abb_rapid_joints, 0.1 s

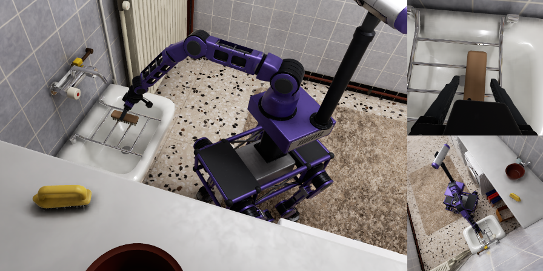R joints 51 80 14 63 -42 16 33, 529 -490 598, 30 -30 -91, -72 -70 -1, 62. Torso joints 58. Camera 781 666 1825, -34 -54 -77, -88 47 6
MoveAbsJ [51.3,79.7,13.7,63.4,-41.8,15.6,32.6], vmax, fine, tool0;
g_MoveTo 62.2;
Set_torso [58.1];

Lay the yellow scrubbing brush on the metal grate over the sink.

MoveAbsJ [49.8,71.4,11.7,72.2,-40.7,14.2,35.2], vmax, fine, tool0;
